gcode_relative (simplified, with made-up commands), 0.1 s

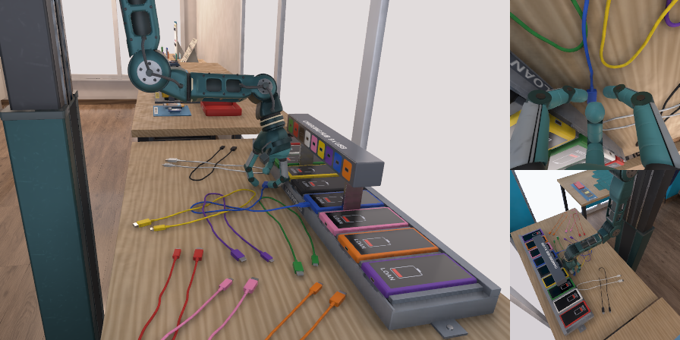R 383 -29 14, -6 23 -97, -47 86 23, 28, tips 0 -21 143, 20 12 152, 19 -11 99. Base. Camera 61 -925 412, 29 89 -36, 95 -30 4

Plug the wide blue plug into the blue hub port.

G91 G1 X-2.8 Y1.9 Z0.9 A0.1 B0.0 C0.5 S30.5
